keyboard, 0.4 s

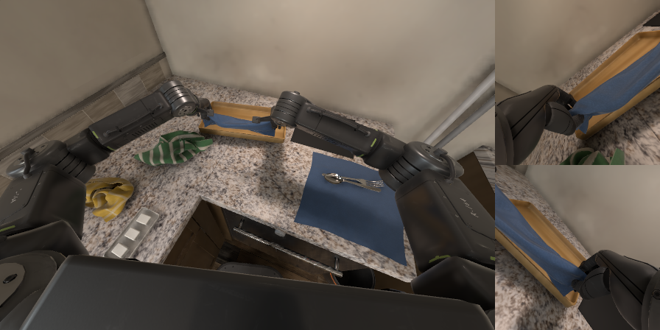R 95 409 460, 1 99 14, 7 -14 99, 0, tips 13 42 101, 19 50 106, 3 47 105, -10 41 103, -24 43 92. L -151 409 503, 2 99 14, -14 14 -98, 0, tips 16 -43 100, 19 -55 106, 2 -52 106, -10 -46 102, -23 -48 92. Base. Head 6 54. Camera 1423, 0 81 58, 100 0 0

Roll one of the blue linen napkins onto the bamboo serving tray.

R> f7 w18 i1 L> f6 w21
